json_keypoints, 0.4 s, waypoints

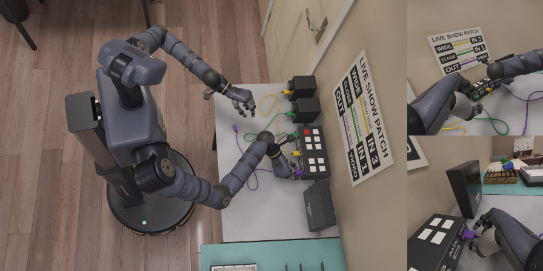R 644 -242 844, 68 -15 -71, -21 -98 1, 15, tips 13 27 124, 15 69 126, 7 44 65, -10 42 58, -22 41 52. L 493 25 948, 31 -60 -74, -71 37 -60, 12, tips 15 -28 124, 15 -66 126, 6 -44 74, -10 -40 66, -21 -39 59. Base. Camera 109 -556 2322, 12 36 -93, 97 -24 3
{"right": {"points": [561.8, -223.2, 929.5, 647.6, -224.5, 843.7, 640.1, -258.7, 844.0], "thumb": [13.3, 26.5, 123.7], "index": [15.3, 68.9, 125.9], "middle": [6.8, 44.1, 65.1], "ring": [-9.8, 42.0, 57.6], "little": [-21.8, 41.1, 51.7]}, "left": {"points": [456.3, 97.2, 1036.9, 482.1, 31.2, 938.8, 504.8, 19.2, 958.0], "thumb": [14.6, -27.8, 124.2], "index": [15.2, -66.1, 125.8], "middle": [5.8, -43.6, 74.4], "ring": [-9.8, -40.2, 65.9], "little": [-21.1, -39.3, 59.4]}, "base": [0.0, 0.0, 0.000]}

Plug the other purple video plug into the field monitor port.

{"right": {"points": [521.2, -252.9, 970.8, 604.8, -219.1, 889.2, 604.8, -257.8, 882.7], "thumb": [14.6, 23.2, 124.7], "index": [15.2, 70.0, 124.9], "middle": [5.8, 43.9, 72.7], "ring": [-9.8, 40.7, 63.7], "little": [-21.4, 39.9, 56.7]}, "left": {"points": [442.9, 103.8, 1028.7, 450.2, 56.8, 917.3, 480.9, 52.9, 925.6], "thumb": [14.6, -27.9, 124.3], "index": [14.9, -66.4, 125.7], "middle": [6.2, -43.3, 74.1], "ring": [-9.8, -40.1, 65.7], "little": [-20.7, -39.0, 59.1]}, "base": [0.1, 0.0, 0.001]}
